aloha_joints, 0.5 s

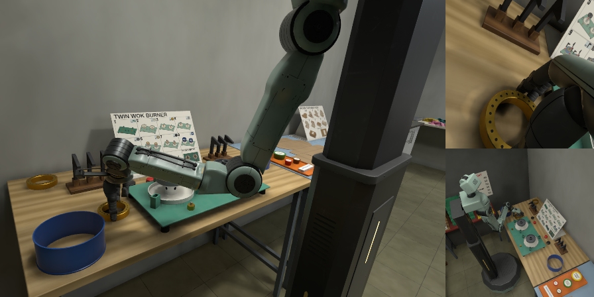R joints -52 10 93 -35 -90 68, 479 334 26, 0 0 -100, 94 -33 0, 95, tips 20 1 149, 30 117 151, 8 113 150, -13 49 77. Torso joints 675. Base. Camera -293 589 503, 70 -65 -30, -66 -75 10
[-0.909, 0.181, 1.617, -0.603, -1.566, 1.179, 0.82, 0.020, 0.001, 0.149, 0.030, 0.117, 0.151, 0.008, 0.113, 0.150, -0.013, 0.049, 0.077, 0.675, 0.000, 0.000, 0.000]

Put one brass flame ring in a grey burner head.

[-0.908, 0.182, 1.677, -0.604, -1.615, 1.144, 0.67, 0.020, 0.019, 0.149, 0.030, 0.111, 0.152, 0.008, 0.098, 0.149, -0.013, 0.049, 0.071, 0.675, 0.000, 0.000, 0.000]
